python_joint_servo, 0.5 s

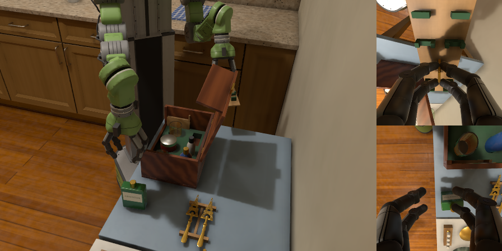R joints 13 20 58 34 121 146 59, 592 -320 934, -1 0 -100, 66 75 -1, 47, tips 18 -31 147, 18 32 147, -18 31 147, -18 -32 147. L joints -9 -57 72 114 52 -137 -54, 370 152 953, 37 -6 -93, 40 91 10, 0, tips 18 8 147, 18 -7 147, -18 -7 146, -18 8 146. Torso joints 680. Base. Camera 1282 -488 1570, -70 38 -61, 45 89 3
right.servo_j([0.233, 0.351, 1.008, 0.587, 2.115, 2.549, 1.029])
right.gripper.move(0.047)
right.move_thumb(0.018, -0.031, 0.147)
right.move_index(0.018, 0.032, 0.147)
right.move_middle(-0.018, 0.031, 0.147)
right.move_ring(-0.018, -0.032, 0.147)
left.servo_j([-0.154, -0.991, 1.263, 1.981, 0.901, -2.388, -0.946])
left.gripper.move(0.000)
left.move_thumb(0.018, 0.008, 0.147)
left.move_index(0.018, -0.007, 0.147)
left.move_middle(-0.018, -0.007, 0.146)
left.move_ring(-0.018, 0.008, 0.146)
torso.move(0.680)
base.move(0.000, 0.000, 0.000)

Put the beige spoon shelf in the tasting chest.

right.servo_j([0.233, 0.353, 1.004, 0.588, 2.117, 2.546, 1.031])
right.gripper.move(0.046)
right.move_thumb(0.019, -0.031, 0.147)
right.move_index(0.018, 0.031, 0.147)
right.move_middle(-0.018, 0.032, 0.147)
right.move_ring(-0.018, -0.031, 0.147)
left.servo_j([-0.456, -1.061, 1.508, 1.826, 0.971, -2.448, -0.701])
left.move_thumb(0.018, -0.010, 0.138)
left.move_index(0.018, 0.017, 0.134)
left.move_middle(-0.018, 0.014, 0.135)
left.move_ring(-0.018, -0.013, 0.135)
